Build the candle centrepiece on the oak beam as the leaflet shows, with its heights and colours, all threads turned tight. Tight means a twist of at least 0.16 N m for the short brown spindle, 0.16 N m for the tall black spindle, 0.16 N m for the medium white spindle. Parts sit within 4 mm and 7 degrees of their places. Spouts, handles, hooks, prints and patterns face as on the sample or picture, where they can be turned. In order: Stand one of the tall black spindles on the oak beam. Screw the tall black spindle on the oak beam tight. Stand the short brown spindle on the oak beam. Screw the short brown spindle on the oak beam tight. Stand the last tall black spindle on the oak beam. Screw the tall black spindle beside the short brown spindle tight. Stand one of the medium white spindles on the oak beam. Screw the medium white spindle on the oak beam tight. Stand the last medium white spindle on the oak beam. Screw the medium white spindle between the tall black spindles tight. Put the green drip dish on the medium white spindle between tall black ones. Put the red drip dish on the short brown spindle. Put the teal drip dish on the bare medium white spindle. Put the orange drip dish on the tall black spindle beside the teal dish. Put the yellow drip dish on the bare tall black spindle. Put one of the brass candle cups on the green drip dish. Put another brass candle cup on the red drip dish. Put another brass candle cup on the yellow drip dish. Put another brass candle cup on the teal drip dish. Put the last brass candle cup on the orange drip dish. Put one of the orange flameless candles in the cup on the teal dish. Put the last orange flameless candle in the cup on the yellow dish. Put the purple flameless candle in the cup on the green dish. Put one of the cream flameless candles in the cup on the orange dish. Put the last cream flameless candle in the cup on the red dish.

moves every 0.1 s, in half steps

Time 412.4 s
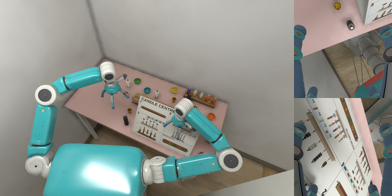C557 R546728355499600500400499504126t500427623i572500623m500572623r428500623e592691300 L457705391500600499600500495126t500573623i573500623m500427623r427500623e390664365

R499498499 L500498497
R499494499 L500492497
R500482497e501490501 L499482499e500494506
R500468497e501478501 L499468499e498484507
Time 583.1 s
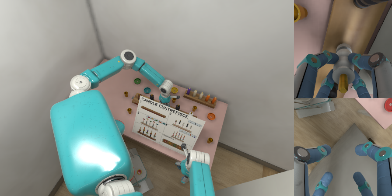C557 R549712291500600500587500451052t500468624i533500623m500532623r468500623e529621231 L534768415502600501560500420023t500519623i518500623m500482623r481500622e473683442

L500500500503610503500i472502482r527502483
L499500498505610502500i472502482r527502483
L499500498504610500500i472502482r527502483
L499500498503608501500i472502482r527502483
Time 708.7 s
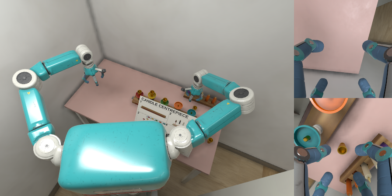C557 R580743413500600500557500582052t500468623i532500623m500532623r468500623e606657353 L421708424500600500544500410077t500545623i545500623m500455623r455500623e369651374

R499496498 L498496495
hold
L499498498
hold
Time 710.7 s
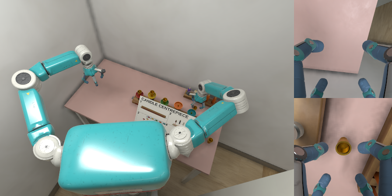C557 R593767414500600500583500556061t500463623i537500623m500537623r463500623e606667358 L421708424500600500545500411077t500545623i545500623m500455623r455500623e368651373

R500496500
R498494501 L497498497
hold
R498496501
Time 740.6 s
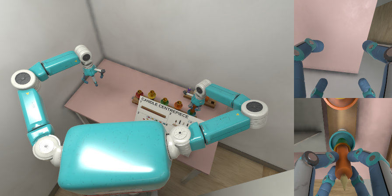C557 R580742393500600500594500533021t500482623i519500623m500516623r484500623e614657336 L420708423500600500545500411077t500545623i545500623m500455623r455500623e368651373

Rt500491500i509500500m500510500r489500500
Rt500487500i514500500m500515500r484500500
Ri511500500
Ri507500500r492500500
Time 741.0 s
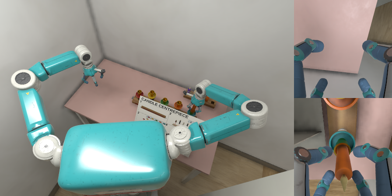C557 R580742393500600500594500533044t500471623i529500623m500528623r472500623e614657336 L420708423500600500545500411077t500545623i545500623m500455623r455500623e368651373

hold
hold
hold
R499480498
R499454498
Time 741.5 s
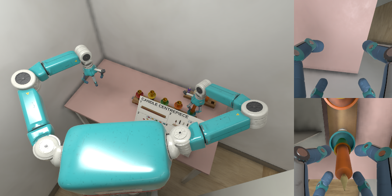C557 R580741393500600500594500533050t500468623i532500623m500532623r469500623e614657336 L420708423500600500545500411077t500545623i545500623m500455623r455500623e368651373

R503428501
R508410503
R525430522
R549476549
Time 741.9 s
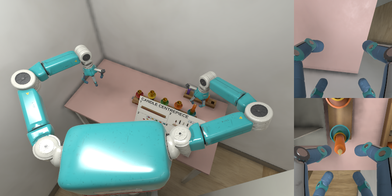C557 R583725396500600500594500533050t500468623i532500623m500532623r469500623e614654332 L420708423500600500545500411077t500545623i545500623m500455623r455500623e368651373

R563518565
R565544566
R561556561
R560558559
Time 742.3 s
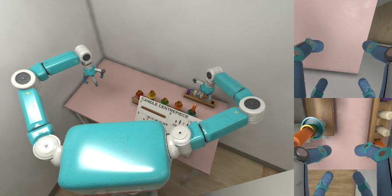C557 R596733410500600499594500533050t500468623i532500623m500532623r469500623e612658342 L420708424500600500545500411077t500545623i545500623m500455623r455500623e368651373

R559558557
R559560557e478536561
R558560560503500501500
R558558560
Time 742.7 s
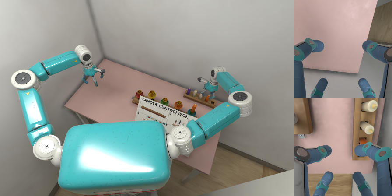C557 R609747423500600499594501533050t500468623i532500623m500532623r469500623e607666355 L420708423500600500545500411077t500545623i545500623m500455623r455500623e368651373

R554552551
R547542543
R530524529
R514508512
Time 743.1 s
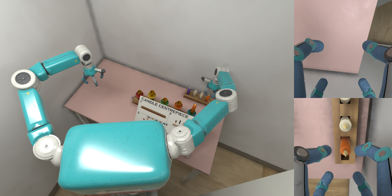C557 R619757432499600499594501533050t500468623i532500623m500532623r469500623e600678366 L420708424500600500545500411077t500545623i545500623m500455623r455500623e368651373

hold
hold
R501500497m500499500r501500500
R501520497t500504500i495500500m500495500r506500500
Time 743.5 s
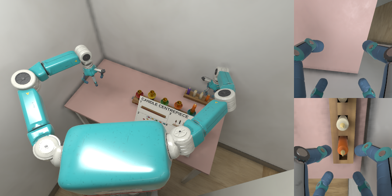C557 R619757432500600500594500533050t500468623i532500623m500532623r469500623e600679367 L420708423500600500545500411077t500545623i545500623m500455623r455500623e368651373

R501542497
R501556497t500504500m500495500r506500500
R500558500t500504500i495500500m500495500r506500500
R500546500t500504500i496500500m500495500r506500500
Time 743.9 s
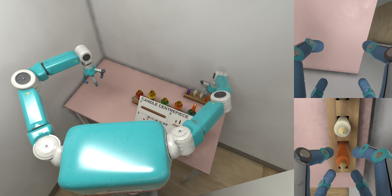C557 R619767432500600500594500533041t500473623i527500623m500527623r474500623e597687369 L420708423500600500545500411077t500545623i545500623m500455623r455500623e368651373

R499530498t500504500i495500500m500495500r506500500
R499514498t500504500i495500500m500495500r506500500
R501502497502500499500t500504500i495500500m500495500r506500500
Rt500504500i495500500m500495500r506500500
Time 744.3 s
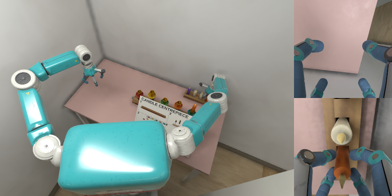C557 R619773432500600500594500533029t500478623i521500623m500520623r482500624e595690370 L420708423500600500545500411077t500545623i545500623m500455623r455500623e368651373

Rt500504500i495500500m500495500r506500499
Rt500504500i495500500m500494500r506500499
Rt500504501i499500500m500494500r502500500
R500496500t500504500m500494499
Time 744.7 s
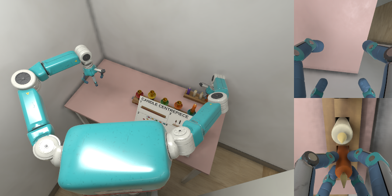C557 R619773432500600500594500533020t500483623i518500624m500516624r486500624e595690370 L420708423500600500545500411077t500545623i545500623m500455623r455500623e368651373

Rt500503498i494500497m500494497r507500497
Rt500509495i483500492m500485492r517500491
Rt500515491i475500486m500476485r525500484
R499492498t500517490i473500484m500474483r526500482
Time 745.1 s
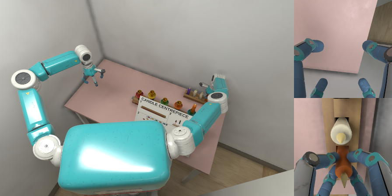C557 R619773432500600500594500533017t500484623i517500623m500514623r487500623e595690370 L420708424500600500545500411077t500545623i545500623m500455623r455500623e368651373

R499468498m500475483
R498442494r525500483
R483434477500500500500e540432466
R468438457m500476484e547422452
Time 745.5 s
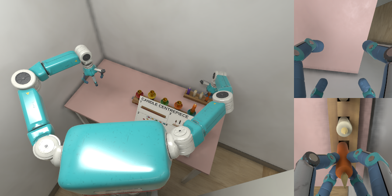C557 R618764431500600500594500533016t500484622i517500623m500513623r488500623e600681366 L420708424500600500545500411077t500545623i545500623m500455623r455500623e368651373

R450440454
R428442464
R411446480
R402454501
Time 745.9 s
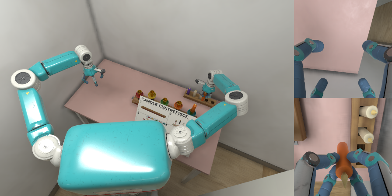C557 R603752424500600501594499533016t500484622i517500623m500513623r488500623e607668357 L420708423500600500545500411077t500545623i545500623m500455623r455500623e368650373

R400458515
R398462522
R401462523498500501500e469486539
R398462522e465486541
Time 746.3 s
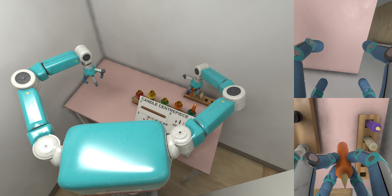C557 R582744428500600500594500533016t500484622i517500623m500513623r488500623e602665363 L420708423500600500545500411077t500545623i545500623m500455623r455500623e368651373

R399460519e465486539
R400458517
R401458512
R400454510
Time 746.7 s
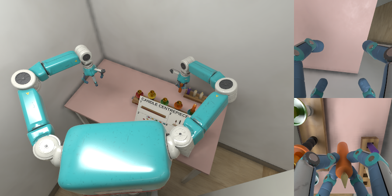C557 R562736432500600500594500533016t500484622i517500623m500513623r488500623e594662371 L420708423500600500545500411077t500545623i545500623m500455623r455500623e368651373

R403452502
R402448494
R407444486e458470524
R411442475
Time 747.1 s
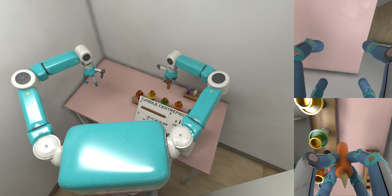C557 R538725432500600500594500533016t500484622i517500623m500513623r488500623e585657377 L420708424500600500545500411077t500545623i545500623m500455623r455500623e368651373

R411444466499498498500
R411448464
R416468473500500500500
R429496487
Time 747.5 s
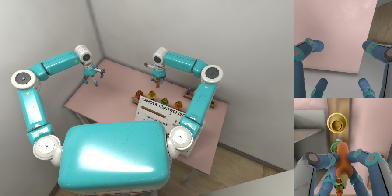C557 R519715426500600500594500534016t500484622i517500623m500513623r488500623e576652382 L420708423500600500545500411077t500545623i545500623m500455623r455500623e368651373

R453510496
R478508499
hold
hold
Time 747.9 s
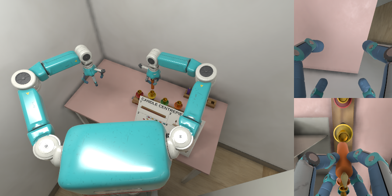C557 R513717425500600500594500533016t500484622i517500623m500513623r488500623e572653384 L420708424500600500545500411077t500545623i545500623m500455623r455500623e368651373

hold
hold
R499518498504500500500
R499540498507500501500e503514503
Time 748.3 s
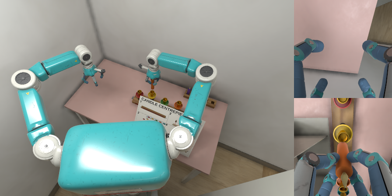C557 R512719425500600501594500533016t500484622i517500623m500513623r488500623e572654384 L420708424500600500545500411077t500545623i545500623m500455623r455500623e368651373

R500548500e500516504
R500544500
R499532498
R501520497m501475484r524499484
